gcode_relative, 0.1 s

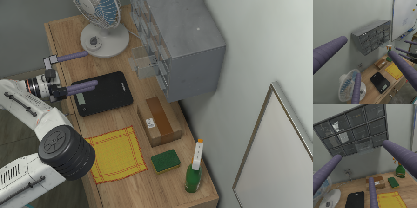R 536 109 35, 100 0 0, 0 -87 50, 116. L 454 452 250, 85 -49 -19, -50 -86 -4, 116. Camera 381 -836 1299, 21 52 -83, 95 -32 3

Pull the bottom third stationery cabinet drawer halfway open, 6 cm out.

M2
